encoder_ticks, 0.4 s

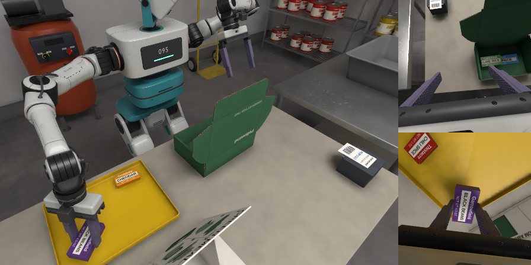R joints 104 55 -117 55 -82 75 -132, 563 -560 71, 11 -14 -98, 76 65 0, 55. L joints 139 60 -101 131 -77 89 69, 394 227 280, 46 0 -89, 0 -100 0, 128. Torso joints 282. Base. Camera 999 -524 734, -58 49 -65, 64 76 1
3229,2676,711,2669,1115,2900,542,55,3625,2733,902,3535,1172,3064,2837,128,282,0,0,2048

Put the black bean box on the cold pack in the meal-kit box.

3269,2688,712,2717,1099,2933,581,46,3626,2737,903,3538,1173,3065,2837,128,282,0,0,2048
